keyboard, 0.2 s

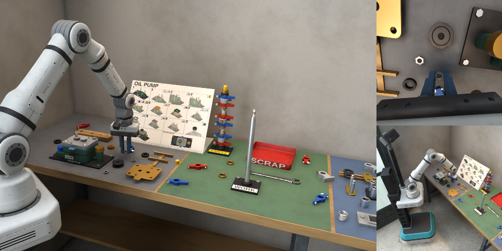R -250 622 1332, -1 100 0, -99 -1 11, 16. Base. Camera 1459, 1 35 94, 100 -3 0

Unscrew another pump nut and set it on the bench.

> d1 f16 x16
